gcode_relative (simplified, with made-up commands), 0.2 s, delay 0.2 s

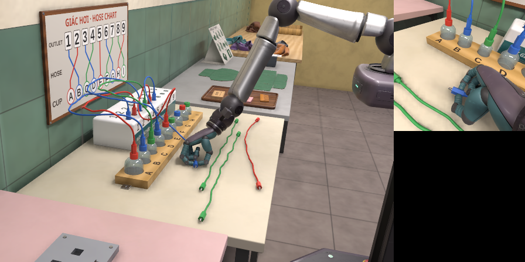R 612 226 -5, -12 44 -89, 97 25 0, 1, tips 19 34 105, 19 57 106, 7 44 67, -10 40 60, -21 40 55. Base. Camera 368 1385 566, 19 -92 -35, -97 -23 6

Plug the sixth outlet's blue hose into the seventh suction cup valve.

G91 G1 X0.9 Y0.0 Z16.2 A0.0 B0.0 C0.0 S0.0
